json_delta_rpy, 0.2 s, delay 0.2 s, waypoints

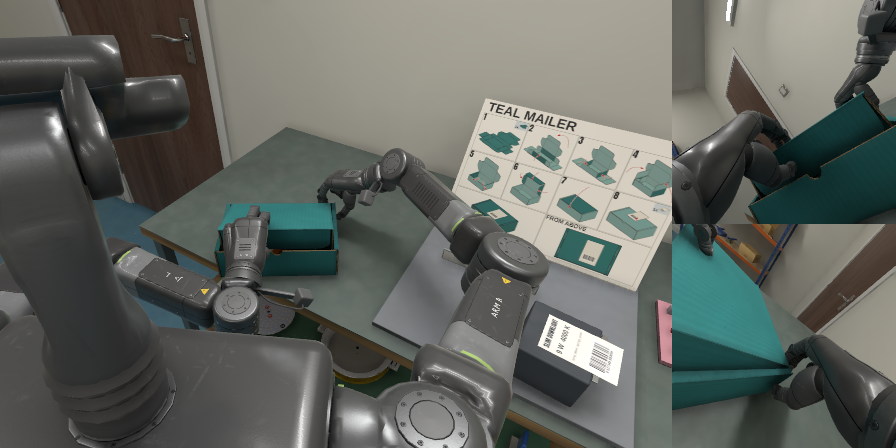R 663 -100 850, 11 23 -97, 44 86 26, 22, tips 15 28 125, 24 65 125, 6 65 125, -10 40 66, -22 39 59. L 502 28 910, 82 11 -56, -56 -7 -83, 25, tips 15 -27 124, 24 -67 125, 6 -67 124, -10 -41 61, -21 -40 55. Base. Camera -83 -154 1441, 76 5 -65, 8 -100 3

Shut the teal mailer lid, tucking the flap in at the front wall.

{"right": {"position": {"x": -0.3, "y": 0.3, "z": -0.1}, "rotation": {"roll": 0.0, "pitch": 0.0, "yaw": 0.1}, "thumb": {"thumb_x": 0.2, "thumb_y": -0.4, "thumb_z": -0.7}, "index": {"index_x": 0.2, "index_y": -1.1, "index_z": 0.4}, "ring": {"ring_x": 0.0, "ring_y": 0.1, "ring_z": 0.0}, "little": {"little_x": 0.2, "little_y": 0.0, "little_z": 0.0}}, "left": {"position": {"x": 2.3, "y": 1.3, "z": -0.9}, "rotation": {"roll": 0.0, "pitch": 0.0, "yaw": 0.1}, "grip": 0.22, "thumb": {"thumb_x": 0.6, "thumb_y": -2.3, "thumb_z": -0.2}, "index": {"index_x": -1.3, "index_y": 1.7, "index_z": -1.1}, "middle": {"middle_x": -0.1, "middle_y": 0.9, "middle_z": 0.1}, "ring": {"ring_x": -0.1, "ring_y": -0.1, "ring_z": 0.0}, "little": {"little_x": 0.5, "little_y": 0.0, "little_z": -0.4}}, "base": {"forward": -0.2, "left": 0.1, "turn_left": 0.0}}
